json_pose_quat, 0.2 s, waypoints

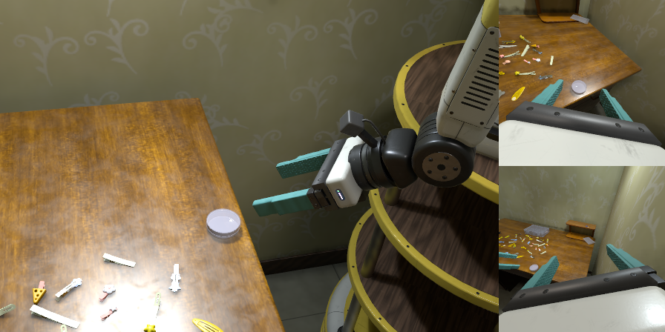R 543 84 418, 52 79 -34, 85 -42 32, 110. L 339 466 124, 79 9 -60, 11 -99 0, 85. Camera 96 1081 716, 33 -69 -64, -87 -49 9
{"right": {"position": [0.543, 0.084, 0.418], "rotation": [0.181, -0.641, -0.508, -0.547], "gripper": 0.110}, "left": {"position": [0.339, 0.466, 0.124], "rotation": [0.027, -0.894, -0.050, -0.444], "gripper": 0.085}}

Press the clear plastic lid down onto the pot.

{"right": {"position": [0.543, 0.084, 0.417], "rotation": [0.181, -0.641, -0.507, -0.547]}, "left": {"position": [0.320, 0.464, 0.134], "rotation": [0.025, -0.894, -0.049, -0.445]}}
